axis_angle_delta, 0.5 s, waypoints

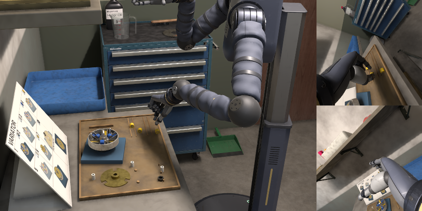R 426 53 1418, 21 97 -11, 96 -19 19, 96, tips 15 -12 123, 21 106 124, 4 106 125, -13 107 122, -28 104 102. L 383 186 974, 42 10 -90, -33 94 -5, 6, tips 15 -32 124, 15 -63 125, 6 -43 74, -10 -40 66, -21 -39 59. Camera 218 1548 1769, 10 -88 -47, -99 -11 0

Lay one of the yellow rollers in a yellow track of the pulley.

right position: 0.0 0.0 0.0
left position: -0.3 -0.2 -2.4; rotation: 0.04 -0.17 -0.98 4.0; gripper: 0.6; thumb: 0.0 0.0 0.0; index: 0.1 0.1 0.0; middle: 0.0 0.0 0.0; ring: 0.0 0.0 0.0; little: 0.0 0.0 -0.1
